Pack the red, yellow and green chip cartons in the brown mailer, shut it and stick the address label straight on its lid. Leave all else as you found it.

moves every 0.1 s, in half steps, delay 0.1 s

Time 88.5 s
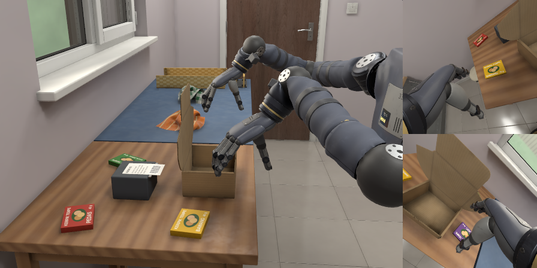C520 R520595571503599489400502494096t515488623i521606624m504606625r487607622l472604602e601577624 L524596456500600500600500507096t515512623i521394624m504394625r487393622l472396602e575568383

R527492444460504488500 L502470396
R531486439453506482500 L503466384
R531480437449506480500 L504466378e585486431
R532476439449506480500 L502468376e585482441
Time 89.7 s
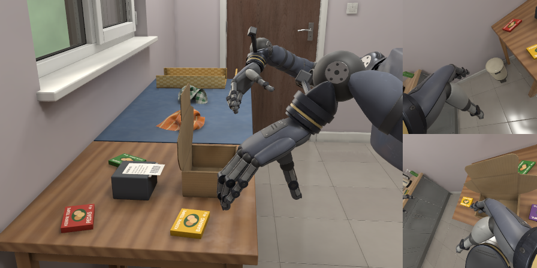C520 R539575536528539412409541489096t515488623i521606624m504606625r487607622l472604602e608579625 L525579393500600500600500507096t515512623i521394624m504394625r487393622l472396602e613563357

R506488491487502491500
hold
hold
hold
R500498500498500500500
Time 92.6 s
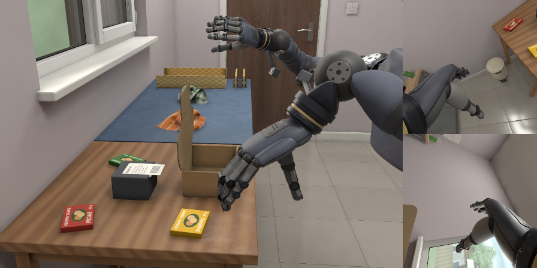C520 R510538540401516504489451414096t515488623i521606624m504606625r487607622l472604602e597572623 L525579393500600500600500507096t515512623i521394624m504394625r487393622l472396602e613563357

hold
hold
hold
R500502500 L500502500
R500512500e502512502 L500512500e502508498
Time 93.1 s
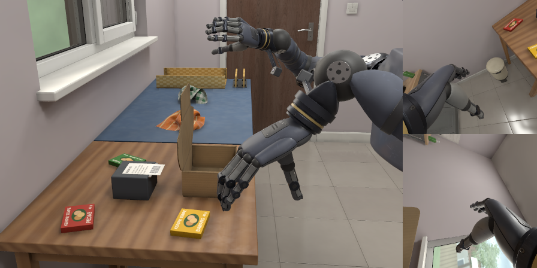C520 R510538540402517504488450414096t515488623i521606624m504606625r487607622l472604602e597572623 L525579393500600500600500507096t515512623i521394624m504394625r487393622l472396602e613563357

R502526500e502526500 L500526500e502522498
R500540500e504534503 L500540500e502534498
R500548500e504542501 L500550500e504540499
R500544500e502542500 L500546500e502540498
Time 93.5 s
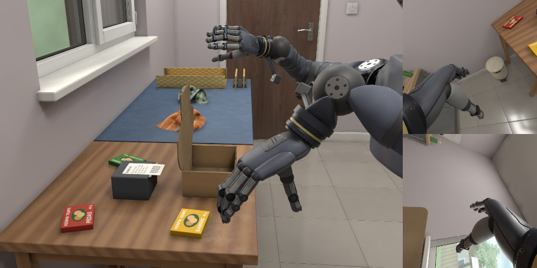C520 R510546540402517504488450414096t515488623i521606624m504606625r487607622l472604602e598579623 L525588393500600500600500507096t515512623i521394624m504394625r487393622l472396602e614569357

R500538500e500538500 L500536500e500536500
R500534500e498536500 L500534500e498538500
R500538500e500540500 L500538500e498540500
R500534500e500536500 L500534500e500534500
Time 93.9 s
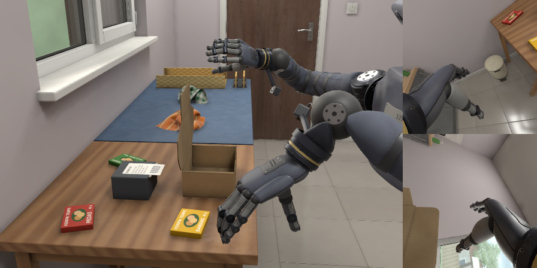C520 R510553540402517504488450414096t515488623i521606624m504606625r487607622l472604602e598585623 L525595393500600500600500507096t515512623i521394624m504394625r487393622l472396602e614576357

R500532500e500532500 L500532500e500532500
R502526500e498530500 L502526500e498532500
R502514500e496524499 L502514500e496526501
R500504500 L500502500
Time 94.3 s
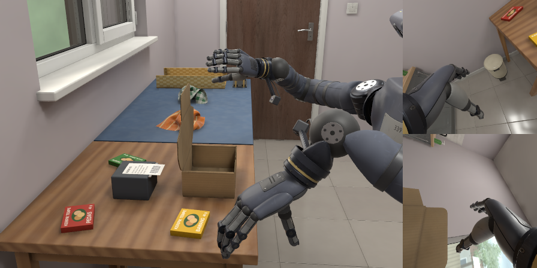C520 R510560540402517504488450414096t515488623i521606624m504606625r487607622l472604602e597594623 L525601393500600500600500507096t515512623i521394624m504394625r487393622l472396602e614584357

hold
hold
hold
hold
B500500495
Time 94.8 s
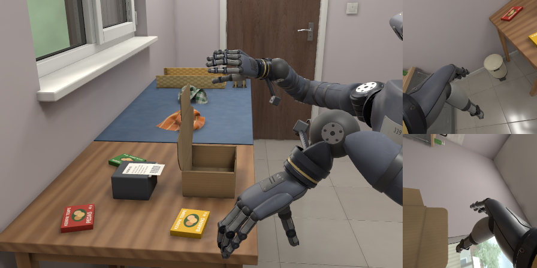C520 R510560540402517504488450414096t515488623i521606624m504606625r487607622l472604602e597594623 L525601393500600500600500507096t515512623i521394624m504394625r487393622l472396602e613584357

B500500483
B500500468
R501500504 L499500504 B500500455
R501500506 L497500505 B500500444
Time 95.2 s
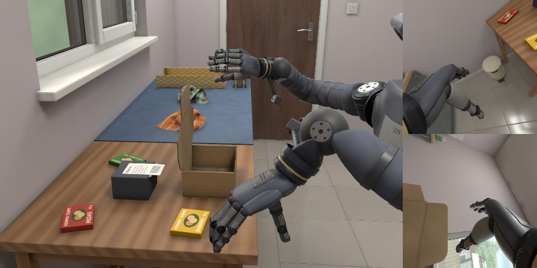C520 R513560549402517510483450415096t515488623i521606624m504606625r487607622l472604602e608594627 L519601401500600500600500501096t515512623i521394624m504394625r487393622l472396602e602584361

B500500435
L500500502 B500500430
B500500427
R502500500 B500500426
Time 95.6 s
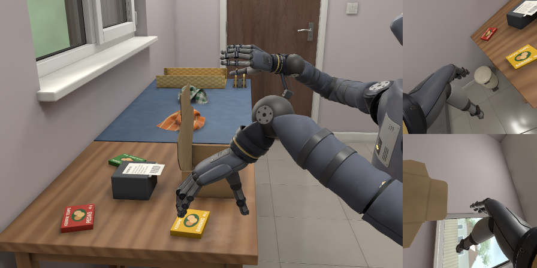C520 R527560576406517529466450420096t515488623i521606624m504606625r487607622l472604602e637593633 L503601430500600500598500481096t515512623i521394624m504394625r487393622l472396602e575585374

B500500428
B500500433
B500500441
B500500452
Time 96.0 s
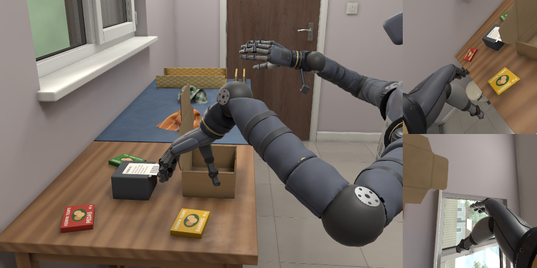C520 R545560598413517546452450428096t515488623i521606624m504606625r487607622l472604602e660593634 L494601459500600500593500463096t515512623i521394624m504394625r487393622l472396602e557585388

R498500498 L500500498 B500500464
L501500496 B500500477
R498500498
R496500497 L501500496 B508500499
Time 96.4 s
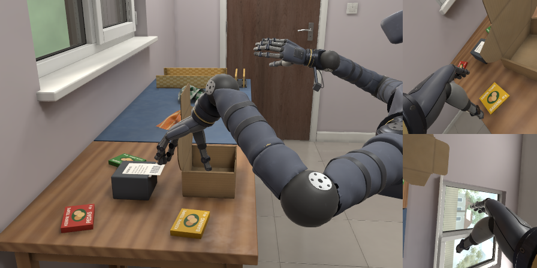C520 R558560610419517556444450434096t515488623i521606624m504606625r487607622l472604602e676594632 L491601478500600500588500452096t515512623i521394624m504394625r487393622l472396602e546584400

B520500501
R493502503 B534500501
B546500501
B555500500
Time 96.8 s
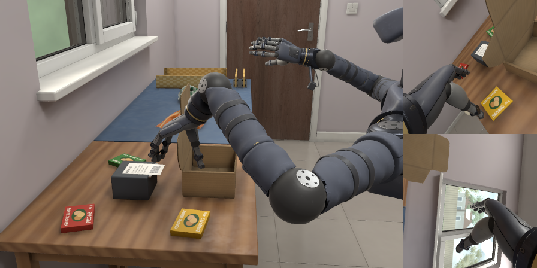C520 R551560613419517556444450434096t515488623i521606624m504606625r487607622l472604602e669594636 L485601481500600500588500452096t515512623i521394624m504394625r487393622l472396602e539584403

R498502502 B560500500
L498500500 B560500500
B557500500
B550500500
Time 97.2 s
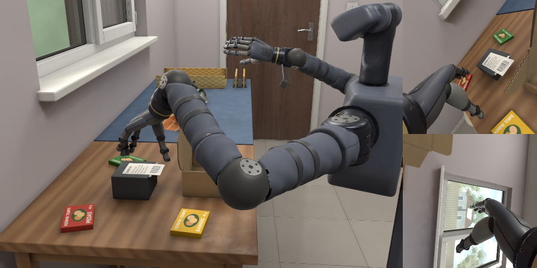C520 R526560627419517556444450434096t515488623i521606624m504606625r487607622l472604602e642594651 L459602495500600500588500452096t515512623i521394624m504394625r487393622l472396602e512584418

B541500500
B528500500
B514500501
B503500506
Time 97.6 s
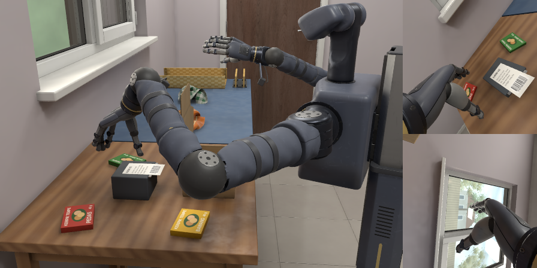C520 R512561634419517556443450434096t515488623i521606624m504606625r487607622l472604602e631594656 L446602502500600500588499452096t515512623i521394624m504394625r487393622l472396602e501584424

B499500519
L503498496 B499500536
R495500497 B500500551
L497504495 B500500562
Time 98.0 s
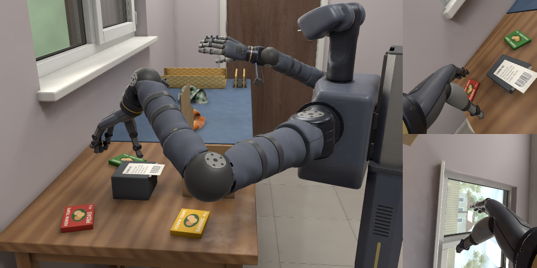C520 R507560629416517552447450431096t515488623i521606624m504606625r487607622l472604602e623594658 L447601494500600500590500457096t515512623i521394624m504394625r487393622l472396602e506584419

B500500567
R502498498 B500500568
L502498500 B500500564
B500500556
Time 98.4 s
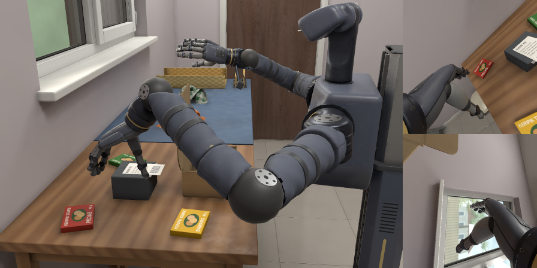C520 R484560604407517532464450421096t515488623i521606624m504606625r487607622l472604602e588594658 L456601459500600500598500478096t515512623i521394624m504394625r487393622l472396602e533584397

B500500543
R502500502 B500500528
L499498504 B500500512
R503500505 L499498506
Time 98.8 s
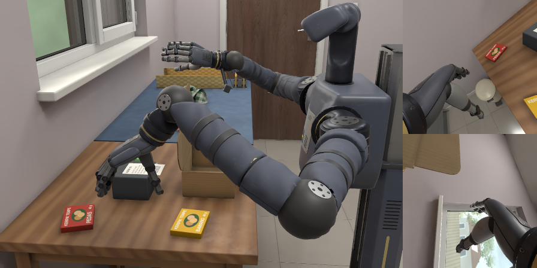C520 R475560589404517522473450418096t515488623i521606624m504606625r487607622l472604602e576594655 L464601442500600500599500489096t515512623i521394624m504394625r487393622l472396602e544584391

hold
hold
hold
hold
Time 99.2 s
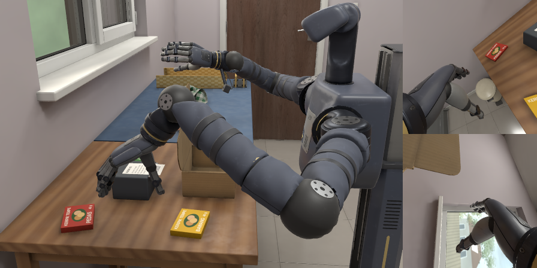C520 R475560590404517521473450418096t515488623i521606624m504606625r487607622l472604602e576594655 L464601442500600500599500489096t515512623i521394624m504394625r487393622l472396602e544584391

hold
R488512498498500489500 L485508515500496500500
R475526493498498479500 L467520532500494500500
R457542489496498471500 L447532551500492500500
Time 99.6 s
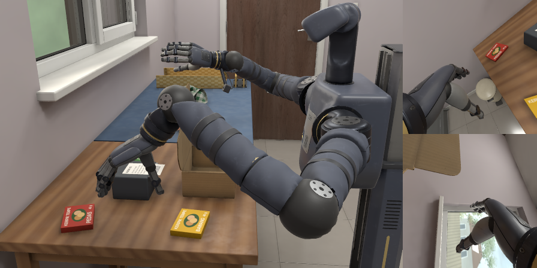C520 R474562589405522521470451418096t515488623i521606624m504606625r487607622l472604602e573593655 L462602444500600500600500491096t515512623i521394624m504394625r487393622l472396602e540585393

R447552488493496462500 L435540562500488500500
R440562486493496454500 L424544573500486500500
R436570485492496447500 L417548579500484500500
R432578484492496445500 L414550583500484502500
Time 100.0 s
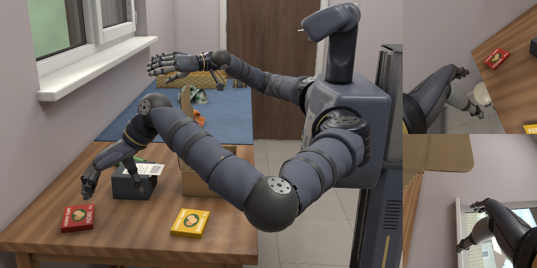C520 R462575586416551517458458419096t515488623i521606624m504606625r487607622l472604602e560592650 L447611459501600500600499500096t515512623i521394624m504394625r487393622l472396602e523589407

R430582484492494445500 L414552583500484502500e427510590
R432584484492494445500 L415552581500484502500
R436588485492496445500 L419552578500484502500
R442594484492496445500 L429554568500486502500
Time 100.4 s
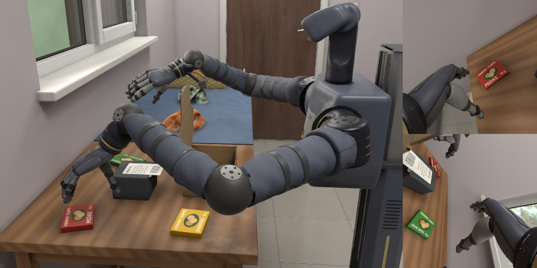C520 R450592583439578511448471419096t515488623i521606624m504606625r487607622l472604602e547592642 L431621474501600500599499511096t515512623i521394624m504394625r487393622l472396602e512591422

R446600483492496447500 L442550556500488502500
R456602483492498449500 L460542537500492502500
R464602485493498454500 L475534522500496502500
R474592487495498462500 L490520508
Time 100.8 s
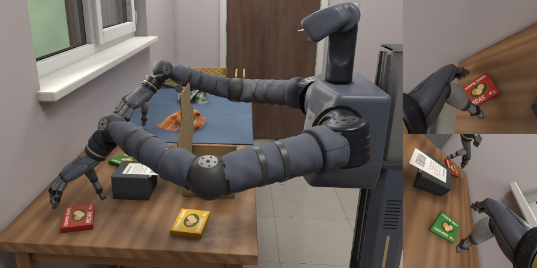C520 R439617579479598503442490419096t515488623i521606624m504606625r487607622l472604602e529595624 L418633487501600500598500520096t515512623i521394624m504394625r487393622l472396602e504595442

R482578490496498471500 L498506502
R489558494498500481500
R495540497498500489500
R498520500
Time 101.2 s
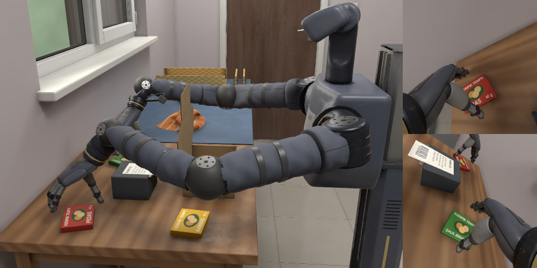C520 R436632576498600500443499418096t515488623i521606624m504606625r487607622l472604602e524597615 L417635488500600500598500520096t515512623i521394624m504394625r487393622l472396602e504595442

hold
R500500502502500500500
hold
hold
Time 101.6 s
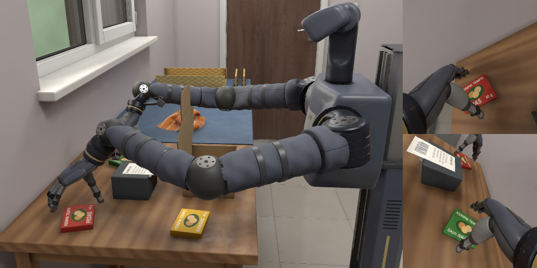C520 R436634576500600500443500418096t515488623i521606624m504606625r487607622l472604602e523598614 L417634488500600500598500520096t515512623i521394624m504394625r487393622l472396602e504595442

R500498500 L500512502500498500500
L497526504
L497534504
L500534500
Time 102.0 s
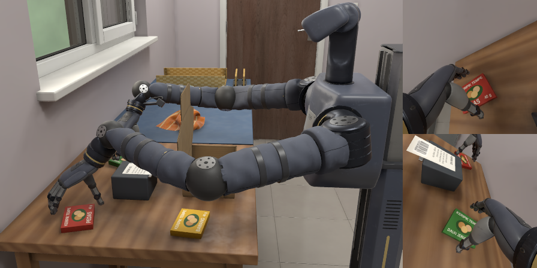C520 R436634576500600500443500418096t515488623i521606624m504606625r487607622l472604602e523597613 L416638488500600500598500521096t515512623i521394624m504394625r487393622l472396602e504597443

L502528500
L500518500
L500510500
hold
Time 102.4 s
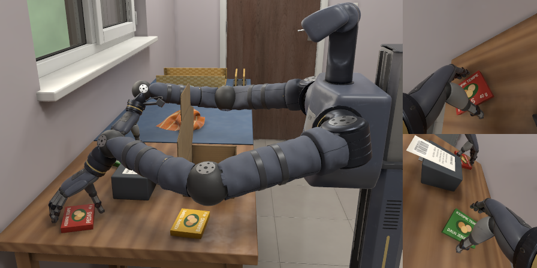C520 R436634576500600500443500418096t515488623i521606624m504606625r487607622l472604602e523597613 L416643488500600500598500521096t515512623i521394624m504394625r487393622l472396602e504599443

hold
hold
Lt500492501i500508501m500508500r500508500l500506503
Lt500489501i500512501m500512500r500512500l500509505
Lt500488501i500513501m500512500r500512500
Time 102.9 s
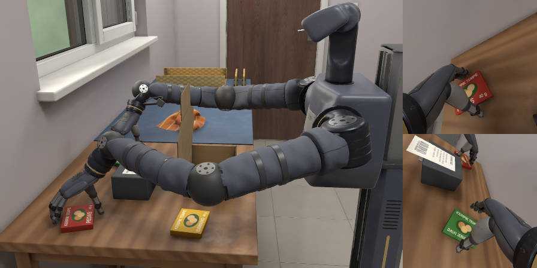C520 R436634576500600500443500418096t515488623i521606624m504606625r487607622l472604602e523597613 L416643488500600500598500521089t515505624i521403626m504401625r488401622l472401605e504599443

Lt500489500i500510500m500512500r500511500l501506503
Lt500495500i500502500m500501500r500506500l501505502
Lt500491501i500503500m500499500
Lt499487501i500504501m500499500r500501500
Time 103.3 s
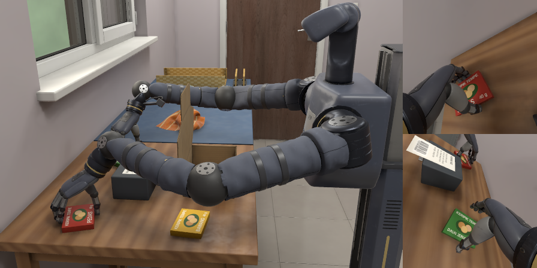C520 R436634576500600500443500418096t515488623i521606624m504606625r487607622l472604602e523597613 L416643488500600500598500521078t516500624i521408625m504407625r487409622l473407608e504599443

Lm500501500
Lt499488500i500508500m500504500l500503501
Li500508500
L500490500e498488498
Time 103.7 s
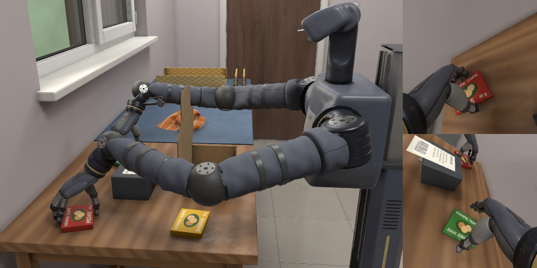C520 R436634576500600500443500418096t515488623i521606624m504606625r487607622l472604602e523597613 L416643488500600500598500521076t515498624i521408625m504407625r487408621l473410609e504599443

L500476500
L513462496500504500500
L535454491500512500500
L561454481500522500500
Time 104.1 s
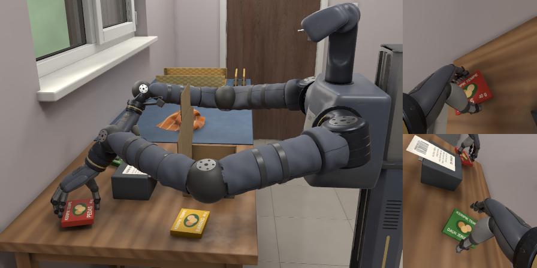C520 R436634577500600500443500418096t515488623i521606624m504606625r487607622l472604602e523598613 L418638488500600500598500518075t515498624i521408625m504408625r487408621l473411609e504597441

L589458473500532498500
L608462469500540498500e554492392
L616466468500542498500e564490394
L618466470500544498500e568486403
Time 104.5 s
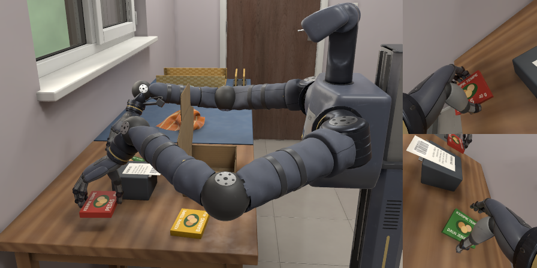C520 R436634576500600500443500418096t515488623i521606624m504606625r487607622l472604602e523598613 L438629482499600500600501494075t515498624i521408625m504408625r487408621l473411609e512595422

Re501494504 L620468473500546498500
L620470479500548498500
L622472490500550498500
L624476502500552498500
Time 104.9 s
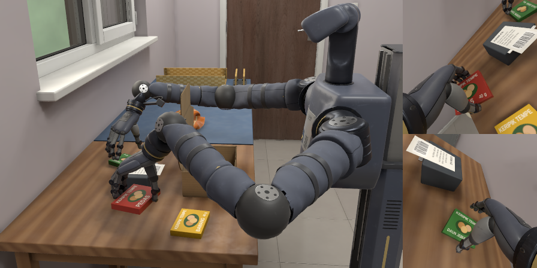C520 R436634576500600500443500418096t515488623i521606624m504606625r487607622l472604602e523597614 L463622476499600499592501460075t515498624i521408625m504408625r487408621l473411609e528592403

L624478512500554498500t501488501
L621482526500556498500
L619484538500558498500
L614488553501558496500
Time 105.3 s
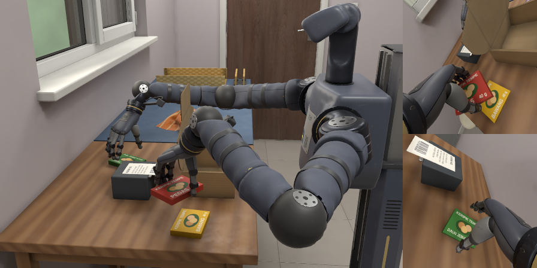C520 R436634576500600500443500418096t515488623i521606624m504606625r487607622l472604602e523597614 L493617481499600499565500424075t516498625i521408625m504408625r487408621l473411609e542590392

L607490566501558496500e482496509
L594490582500558498500
L577490597500556498500
L550492610500552498500
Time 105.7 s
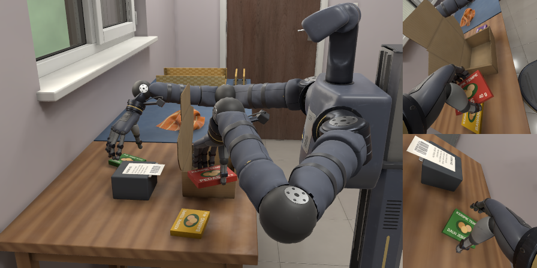C520 R436634576500600500443500418096t515488623i521606624m504606625r487607622l472604602e523597614 L514615498500600499527499404075t516498625i521408625m504408625r487408621l473411609e532590399

L519494620502542498500
L494496623502534498500e403504617
L476498620500526500500e419498619
L470500610500520500500e438500608
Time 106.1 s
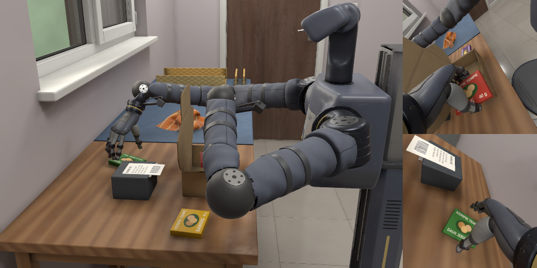C520 R436634576500600500443500418096t515488623i521606624m504606625r487607622l472604602e523597614 L514615524500600499500499400075t516498625i521408625m504408625r487408621l473411609e511591424

L471504594502516500500e457502591
L475508573502512500500
L480512551502508500500
L488512528502504500500
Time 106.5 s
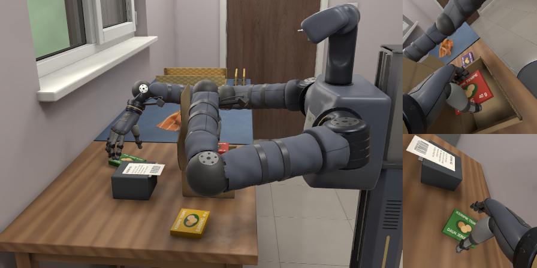C520 R436634577500600500443500418096t515488623i521606624m504606625r487607622l472604602e523597614 L510616539501600499491499400075t516498625i521408625m504408625r487408621l473411609e504592439

hold
L500500502502500502500
hold
Lt499488500
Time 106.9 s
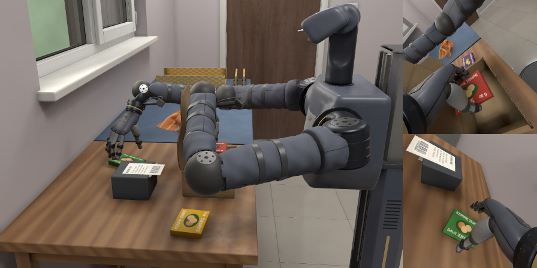C520 R436634576500600500443500418096t515488623i521606624m504606625r487607622l472604602e523597614 L509617542500600500490500401075t516498625i521408625m504408625r487408621l473411609e503593442

L500512498
L502532498
L504556499500502500500
L504574499
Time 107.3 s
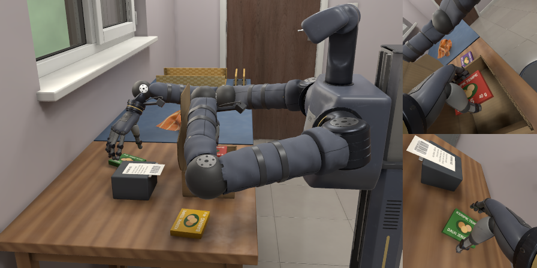C520 R436634576500600500443500418096t515488623i521606624m504606625r487607622l472604602e523597614 L509624542500600500489500401075t515498625i521408625m504408625r487408621l473411609e504597441

L504582499
L504574501
L502558500
L500536500500500500500
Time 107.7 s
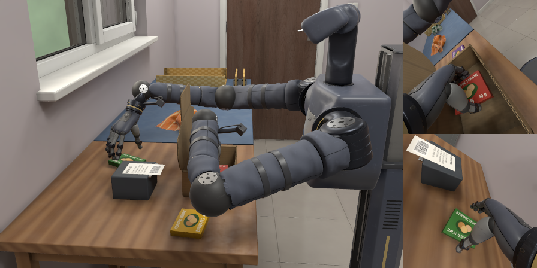C520 R436634576500600500443500418096t515488623i521606624m504606625r487607622l472604602e523597614 L510638542500600500489500401075t515498625i521408625m504408625r487408621l473411609e506604440

L500518500
L500506498
hold
hold
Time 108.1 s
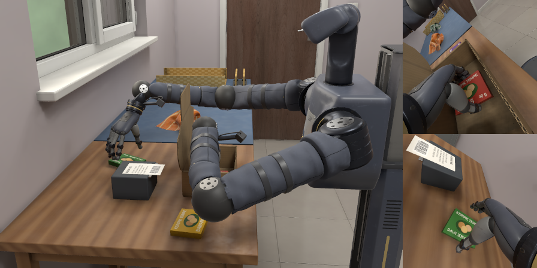C520 R436634576500600500443500418096t515488623i521606624m504606625r487607622l472604602e523597614 L510642542500600500489500401075t515498625i521408625m504408625r487408621l473411609e507607440

hold
Lt500494500i500503500m500501500r500501500
Lt500501500i500501500m500501500r500501500
Lt500501500i500498500m500498500r500498500l500498500
Lt500502500i500497500m500497500r500497500l500497499
Lt500503500i500496500m500495500r500495500l500496499
